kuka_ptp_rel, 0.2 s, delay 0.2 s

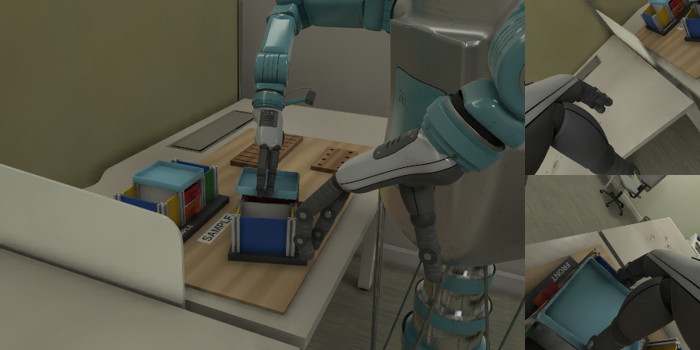R joints 98 58 -116 130 71 -33 -2, 359 -135 880, 4 0 -100, 22 98 0, 96, tips 14 -9 124, 21 104 125, 4 102 125. L joints 51 119 -51 139 107 -35 -8, 329 362 1021, 0 0 -100, -87 50 0, 96, tips 15 12 123, 21 -106 124, 4 -106 125. Torso joints 294. Base. Camera 482 743 1278, -11 -91 -40, -99 12 2

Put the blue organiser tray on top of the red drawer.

R: PTP_REL {A1 -0.64, A2 -0.18, A3 -0.13, A4 -0.50, A5 -0.49, A6 0.40, A7 -0.12}
R: GRIP(81.6)
L: PTP_REL {A1 0.02, A2 -0.02, A3 -0.06, A4 -0.06, A5 0.05, A6 0.00, A7 -0.10}
